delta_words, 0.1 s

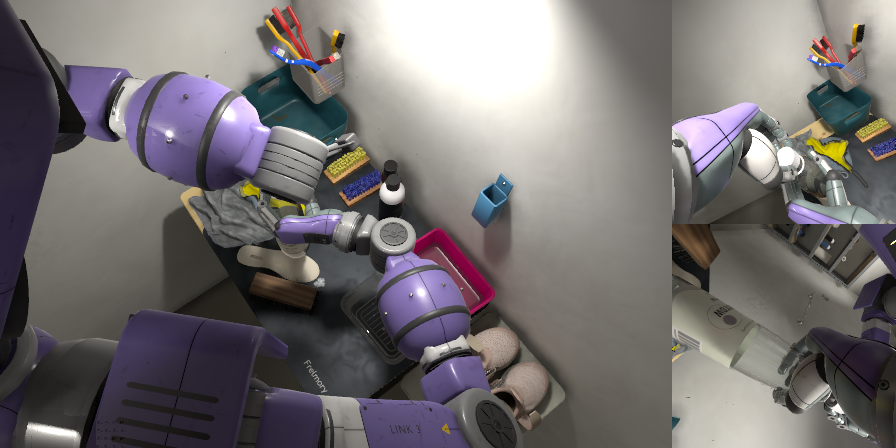R -139 718 415, -50 5 87, -87 0 -50, 14, tips 15 31 122, 21 66 123, 3 55 123, -13 56 120. L -128 638 387, -1 100 3, 62 3 -79, 23, tips 16 -28 124, 25 -65 125, 7 -66 125, -10 -43 56. Camera 957, -5 90 44, 100 5 0

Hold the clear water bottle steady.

R right 0 tipaway 0 close 13t503528489i499484496m501491496r501498499 L left 1 down 8 tipaway 0 close 15t504464484i496519493m499518492r500500500
